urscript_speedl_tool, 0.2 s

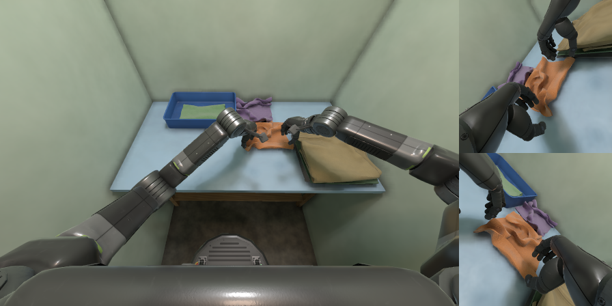R 255 504 456, -2 100 6, -27 -6 96, 40, tips 15 20 124, 21 74 125, 4 74 125, -12 75 122, -28 77 109. L 78 506 434, 3 100 5, -53 5 -85, 40, tips 15 -20 124, 21 -74 125, 4 -75 125, -13 -75 122, -28 -77 109. Base. Head 0 52. Camera 593, 0 80 59, 100 0 0

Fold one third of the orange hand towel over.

speedl(in_tool([-0.003, 0.009, 0.015, 0.00, 0.00, 0.07]), a=5) # right
rq_move(145) # right
set_thumb([0.000, -0.005, 0.000]) # right
set_index([0.000, 0.006, 0.000]) # right
set_middle([0.000, 0.000, 0.000]) # right
set_ring([0.000, 0.000, 0.000]) # right
set_little([0.000, 0.000, 0.000]) # right
speedl(in_tool([0.003, -0.007, 0.013, -0.05, 0.02, 0.59]), a=5) # left
rq_move(160) # left
set_thumb([0.000, -0.010, 0.000]) # left
set_index([0.000, 0.008, 0.000]) # left
set_middle([0.000, 0.005, 0.000]) # left
set_ring([0.000, 0.000, 0.000]) # left
set_little([0.000, 0.006, 0.000]) # left
set_base([0.000, 0.000, 0.00])
set_head([0.00, 0.00])
